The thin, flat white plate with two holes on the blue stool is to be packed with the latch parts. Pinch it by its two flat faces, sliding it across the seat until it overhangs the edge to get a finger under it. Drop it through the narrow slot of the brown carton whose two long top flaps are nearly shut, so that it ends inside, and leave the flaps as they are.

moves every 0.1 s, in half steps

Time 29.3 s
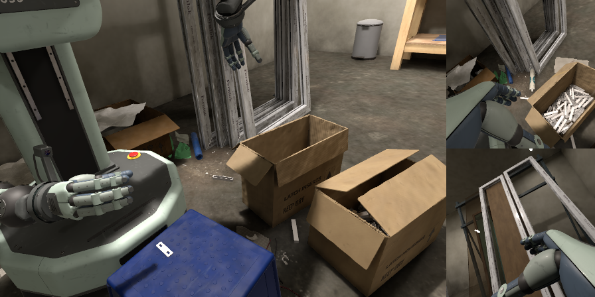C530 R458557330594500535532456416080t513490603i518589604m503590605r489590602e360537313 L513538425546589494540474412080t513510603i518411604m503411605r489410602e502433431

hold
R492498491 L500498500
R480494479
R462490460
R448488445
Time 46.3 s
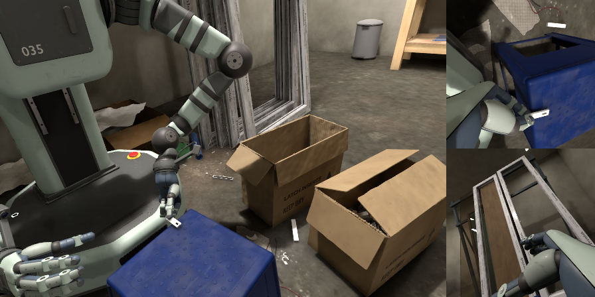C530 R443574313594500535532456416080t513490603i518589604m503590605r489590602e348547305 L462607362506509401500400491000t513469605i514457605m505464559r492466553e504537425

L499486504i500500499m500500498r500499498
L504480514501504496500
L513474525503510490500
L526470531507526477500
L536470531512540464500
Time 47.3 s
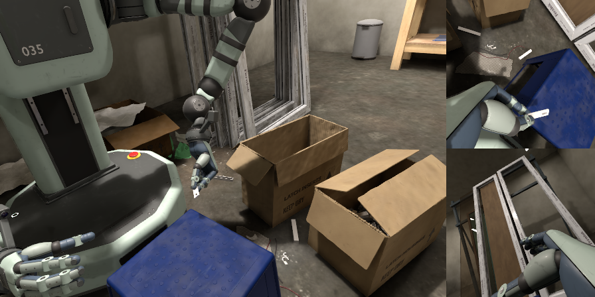C530 R443574313594500535532456416080t513490603i518589604m503590605r489590602e348547305 L479595374462535414446417490000t513469604i514457605m505464557r492465551e516505430

L577478517518548458500
L580480513519548456500
L583482510521548456500
L588482508521546456500
L590484508521546456500
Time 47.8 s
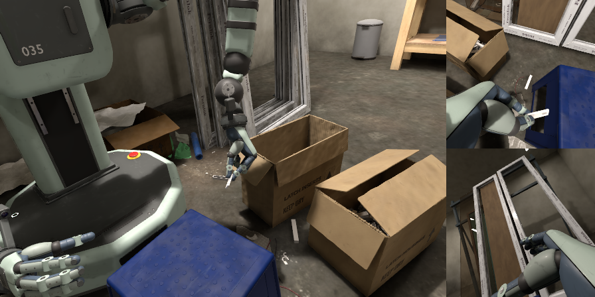C530 R443574313594500535532456416080t513490603i518589604m503590605r489590602e348547305 L501592378451566444417445508000t513469604i514457605m505464557r492465551e514482424

L592486507522546457500
L593488505524546457500
L596492504524544457500
L596494504524544457500t502493498i500501499
L596496504525542456500t502492498i500502499r500500499
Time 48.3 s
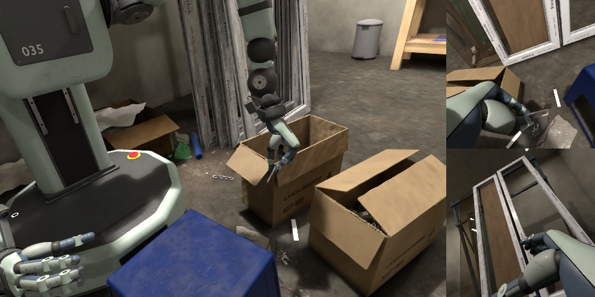C530 R443574313594500535532456416080t513490603i518589604m503590605r489590602e348547305 L526590380466592480410475536000t513468604i514457605m505464557r492465551e509473413

L596498504527542456500t502491497i500502498m500499499
L594500501529540455500i501503498m500499498r500500498
L592504503529540455500i501503498
L592506503529538455500t502492498i501503498m500500498r500499498
L589510504532536454500i500503498
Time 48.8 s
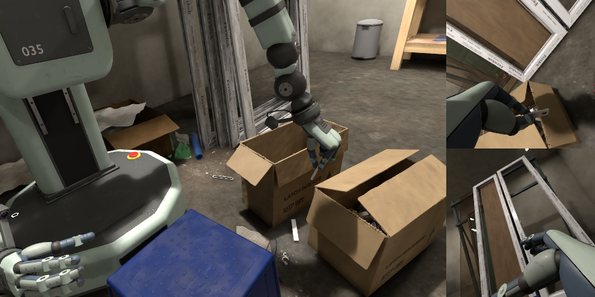C530 R443574313594500535532456416080t513490603i518589604m503590605r489590602e348547305 L553592382504599512423495564000t514468605i514457605m505463555r492465548e506478401

L587512503533534452500
L585514505534532452500
L580518507534530452500
L575520508534528452500
L563520508530524459500
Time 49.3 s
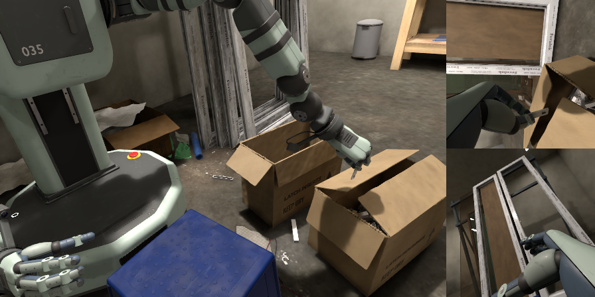C530 R443574313594500535532456416080t513490603i518589604m503590605r489590602e348547305 L576596384550580533444501583000t514468605i514457605m505463554r492464548e503494392

L551516506523516468500
L540514507513508481500t501493498i500502499
L532510506t501495498i500500499m500500501r500500501
L517504506i500500499r500501502
L506500502500500500500t501494498i500500499m500500502
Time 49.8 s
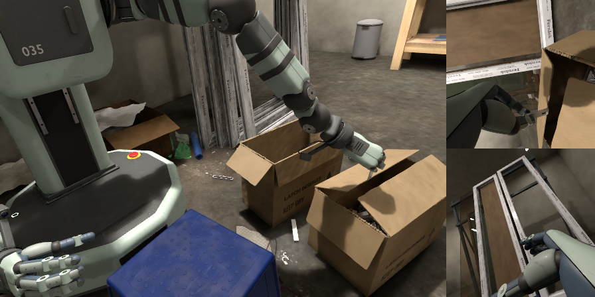C530 R443574313594500535532456416080t513490603i518589604m503590605r489590602e348547305 L584598385560571536448500586000t514469605i514457605m505463555r492464549e503506392

Li500500499
hold
L499500502
L499510502
L502520501
L502528501
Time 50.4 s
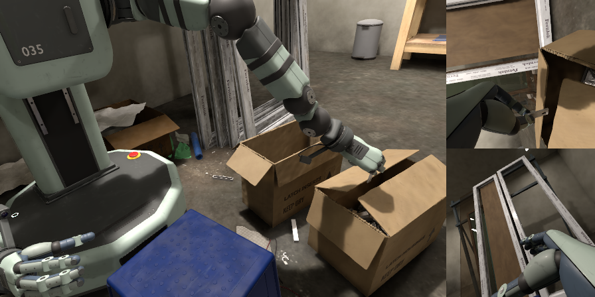C530 R443574313594500535532456416080t513490603i518589604m503590605r489590602e348547305 L585601386560571536449500586000t514468605i514457605m505463556r492465550e503508393

L502532501
L500526500499502497500
L499518502t501495499m500500501r500500501
Lt500498499m500500501
Lt500501500i500499500m500500499r500500499
